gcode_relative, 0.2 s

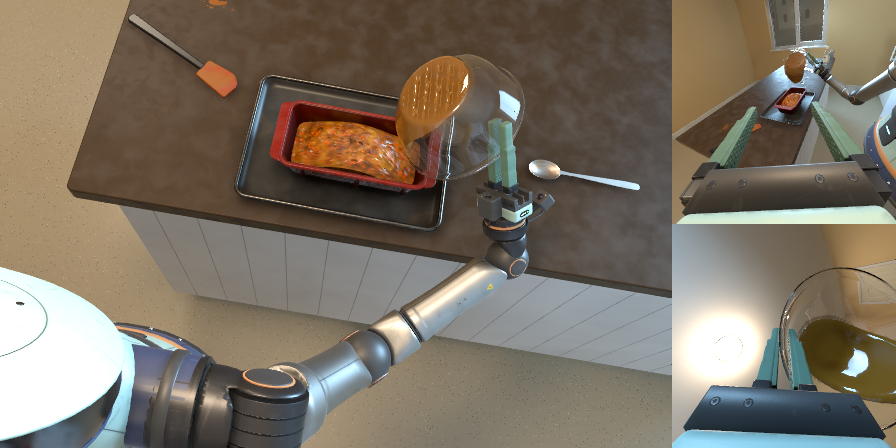R 506 -492 1172, 58 31 75, 49 60 -63, 11. L 348 201 1234, 44 -88 -16, -90 -44 -3, 80. Camera -8 -280 1995, 37 0 -93, 16 -99 6

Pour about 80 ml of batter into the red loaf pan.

T1 G91 G1 X-0.2 Y11.8 Z7.9 A-4.3 B0.1 C-0.1 S0.0
